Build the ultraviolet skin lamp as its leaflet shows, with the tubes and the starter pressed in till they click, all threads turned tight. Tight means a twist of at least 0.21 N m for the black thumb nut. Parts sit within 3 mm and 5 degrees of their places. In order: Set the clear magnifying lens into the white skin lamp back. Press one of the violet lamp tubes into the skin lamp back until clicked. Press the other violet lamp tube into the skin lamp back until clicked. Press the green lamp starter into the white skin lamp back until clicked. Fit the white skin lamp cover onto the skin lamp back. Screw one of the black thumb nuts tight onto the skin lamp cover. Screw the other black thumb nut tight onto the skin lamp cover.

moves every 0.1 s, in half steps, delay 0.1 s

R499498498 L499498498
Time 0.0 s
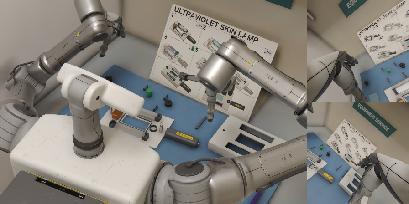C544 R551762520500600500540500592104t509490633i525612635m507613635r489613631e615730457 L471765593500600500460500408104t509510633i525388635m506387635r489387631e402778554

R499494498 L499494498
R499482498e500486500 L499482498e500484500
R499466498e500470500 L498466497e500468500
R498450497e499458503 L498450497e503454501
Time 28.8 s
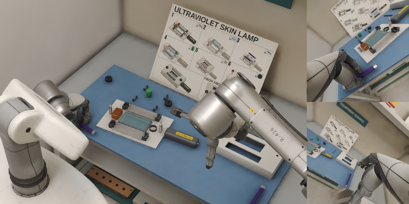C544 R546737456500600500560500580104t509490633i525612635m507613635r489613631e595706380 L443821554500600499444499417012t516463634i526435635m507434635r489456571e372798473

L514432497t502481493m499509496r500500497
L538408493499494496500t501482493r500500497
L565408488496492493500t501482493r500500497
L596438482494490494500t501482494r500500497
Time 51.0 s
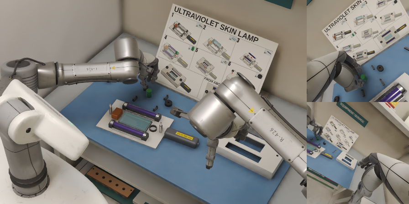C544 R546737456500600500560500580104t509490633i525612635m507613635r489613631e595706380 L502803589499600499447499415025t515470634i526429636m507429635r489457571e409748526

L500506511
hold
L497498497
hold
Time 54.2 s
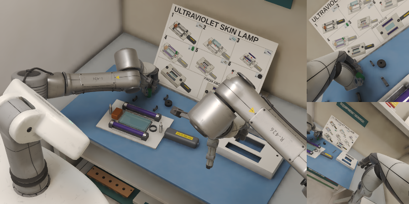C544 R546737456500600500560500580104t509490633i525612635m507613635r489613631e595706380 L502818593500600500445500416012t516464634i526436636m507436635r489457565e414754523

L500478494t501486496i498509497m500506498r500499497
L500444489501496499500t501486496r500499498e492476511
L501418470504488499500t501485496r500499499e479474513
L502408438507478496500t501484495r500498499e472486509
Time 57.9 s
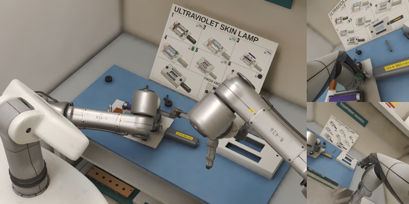C544 R546737456500600500560500580104t509490633i525612635m507613635r489613631e595706380 L507817550500600501487501401011t516463634i520434636m503437635r489453560e414769515

L496514499497500500500t502463481i497527488
Lt501465482i492516492m504519489
Lt501465482i492515493m504520489
L499510501t500473488i493513494m504517492
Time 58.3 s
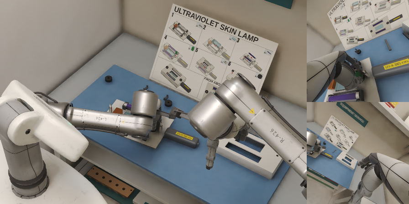C544 R546737456500600500560500580104t509490633i525612635m507613635r489613631e595706380 L507818550500600500486500401004t517460633i530442634m502437634r489453560e414769514

L501504501500500500500t500491497i497505498m501507497
L501494501t500501500i500502499m499502499
L501464501t500501500i500501499m499502499
L503432500i500502499m499502499
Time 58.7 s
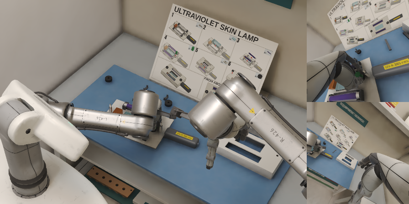C544 R546737456500600500560500580104t509490633i525612635m507613635r489613631e595706380 L507818549499600501487500401007t517461633i530441635m502436635r489453560e414769514

L523412488501506499500i499501500e523464520
L545416474500512500500t500502500i499495500m500497500r500501503e544462515
L577446464500516500500t499507501i498489501m502492501r500503506e574472502
L603480458499518501500t498511501i498486501m502489501r500503507e593482488
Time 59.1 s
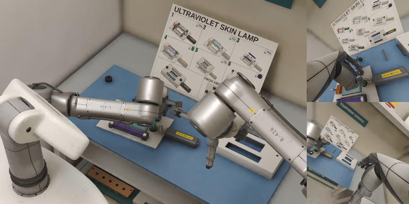C544 R546737456500600500560500580104t509490633i525612635m507613635r489613631e595706380 L514801547500600501481501402009t517462633i529439634m502435634r489454562e418763518

L616498454500520500500t498512501i499487501m502488501r500502507e600486478
L618496451500520497500t498512500i498488500m503488500e600484472
L614496449500520497500t498512500i498489500m503488500r500500503e599482468
L614496449501520499500t498511500i498489500m502489500e599478462
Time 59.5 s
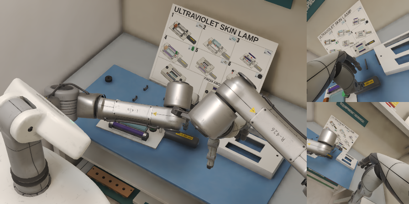C544 R546737456500600500560500580104t509490633i525612635m507613635r489613631e595705380 L538801537499600500468500405040t514477634i527422635m505420635r489457570e438759514

L614498449501520499500t498511500i499489500m501489500e600474455
L616498451500520497500t499506500m500494500
L614502452500520497500m500498500
L608510455500520497500m500501500
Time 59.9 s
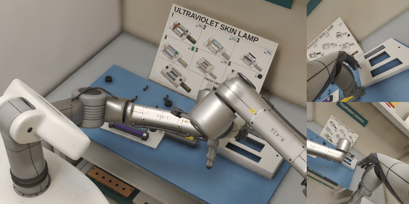C544 R546737456500600500560500580104t509490633i525612635m507613635r489613631e595706380 L559801529498600500456499410063t512488634i526410635m507408635r489457571e458754505

L585524462501518496500
L558534473501514496500
L527524487
L506508497
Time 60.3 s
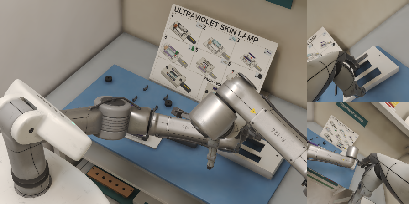C544 R546737456500600500560500580104t509490633i525612635m507613635r489613631e595706381 L579806520499600499445499417063t512489634i525409635m507409635r489457571e475750492

hold
hold
hold
hold
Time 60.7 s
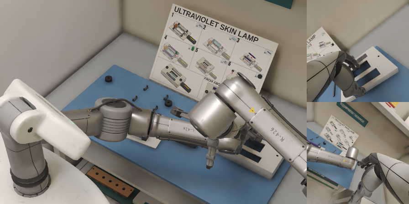C544 R546737456500600500560500580104t509490633i525612635m507613635r489613631e595706381 L579807521500600500445500417063t512489634i525409635m507409635r489457571e476750490

hold
L497498500e510516476
L497498500e511528460
Le514530455
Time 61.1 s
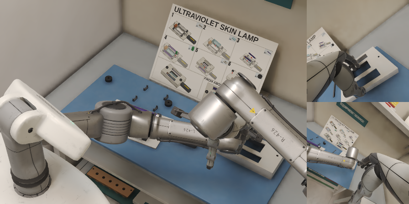C544 R546737456500600500560500580104t509490633i525612635m507613635r489613631e595706380 L580807521500600500444500417063t512489634i525409635m507409635r489457571e476752489

Le514524455
Le517518455
Le517514455
L494500497
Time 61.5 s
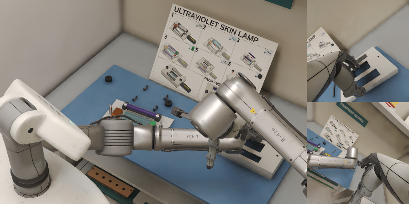C544 R546737456500600500560500580104t509490633i525612635m507613635r489613631e595706381 L580807521500600499444499417063t512489634i525409635m507409635r489457571e478758481

hold
hold
L496512499
L497524497e506490497
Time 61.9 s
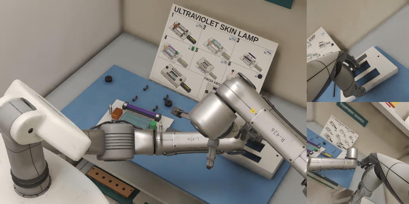C544 R546737456500600500560500580104t509490633i525612635m507613635r489613631e595706381 L580807521500600500445500417063t512489634i525409635m507409635r489457571e479760478

L497530497503498500500e504488501
L497528500e504488504
L494526500500500500500e506492500
L496520501t500498500i500502500m500502500e506492497
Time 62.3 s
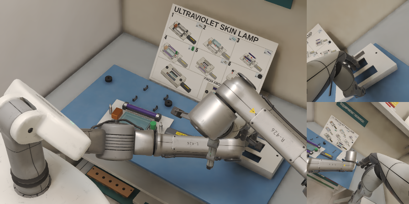C544 R546737456500600500560500580104t509490633i525612635m507613635r489613631e595706381 L580814520499600501445501416063t512489634i525409635m507409635r489457571e479759478

L494514500t501495500i500506500m500505500e506492497
L496506499t501495500m500505500e506492500
L496500499t501495500i500505500m500505500e506492497
Lt501496500i500504500m500505500
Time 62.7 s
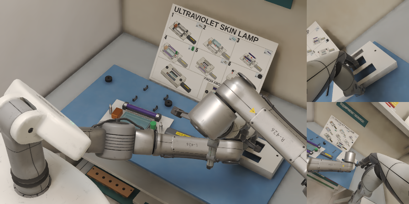C544 R546737456500600500560500580104t509490633i525612635m507613635r489613631e595706381 L580817521499600501445500417054t513484634i525415635m507414635r489457571e479759479

Lt500501500i500505500m500505500
Lt500495500i500502500m500503499
Lt501480497i499508499m500508497r500500498
Lt503466493i499514498m500514496r500500497
Lt503464490i498516497m500516495r500500497
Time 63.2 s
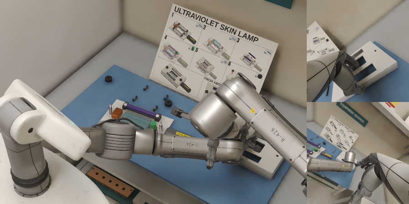C544 R546737456500600500560500580104t509490633i525612635m507613635r489613631e595706381 L580817521499600501445500416049t513482634i525417635m507417635r489457570e479758479

Lt503464490i498519497m499518495r500500497
Lt503464490i498519496m499519495r500500497
L494496500t503464490r500500497
Lt503464490r500499497
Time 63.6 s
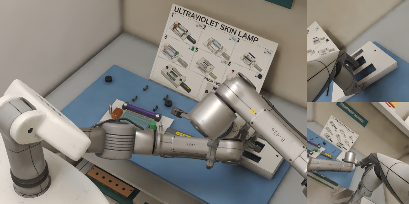C544 R546737456500600500560500580104t509490633i525612635m507613635r489613631e595706381 L580817521499600501445500417048t513481634i525418635m507417635r489457566e479758479

Lt503464489r500499497
Lt503464489r500499497
Lt503464489
L494478500t503464489r500499498e499490510
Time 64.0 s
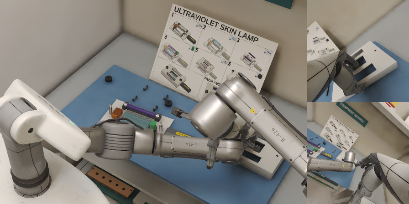C544 R546737456500600500560500580104t509490633i525612635m507613635r489613631e595706381 L580817521499600501445500417048t513481634i525418635m507417635r489455562e478759479

L490446502t503464490e486480537
L470418507500498500500t503464489r500498499e467476568
L442408513500496500500t503464489e446488581
L413426523500496500500t503464489e426510578
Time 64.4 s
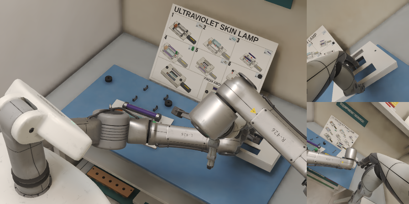C544 R547737456500600500560500580104t509490633i525612635m507613635r489613631e595706381 L576806522500600501446501416048t513481634i525418635m507417635r489454560e474757487

L390458532499496501500t503464489e410528569
L377484536499496501500t503464490e400542553
L370494538499496501500t503464490e396548541
L372498537499494501500t503464490e396542535
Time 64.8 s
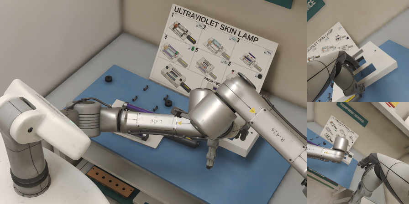C544 R546737456500600500560500580104t509490633i525612635m507613635r489613631e595706380 L557798527500600501448501415048t513481634i525418635m507417635r489453560e455763502

L373498538500494503500t503464489e396532532
L372498539500496503500t503464489e393524529
L370496538500496503500t503464490e391518525
L370496538500494503500t503464490e390512521
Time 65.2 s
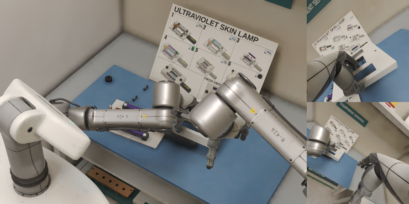C544 R546737456500600500560500580104t509490633i525612635m507613635r489613631e595706380 L528799535500600501451501413048t513481634i525418635m507417635r489453560e432771509

L370496538t502464490e388508517
L373498538500496500500t502464489e386502511
L373500538500494500500t502464489e385498505
L386506534t502464490
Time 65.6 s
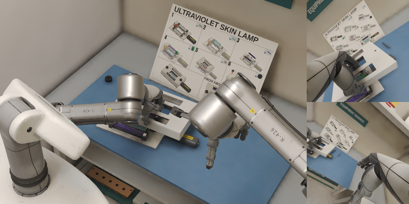C544 R546737456500600500560500580104t509490633i525612635m507613635r489613631e595706380 L502798543500600501454501411048t513481634i525418635m507417635r489453560e407773512

L407518526500496503500t502464490
L441520515t502464490
L475510506t502464489
L494500500t502464489
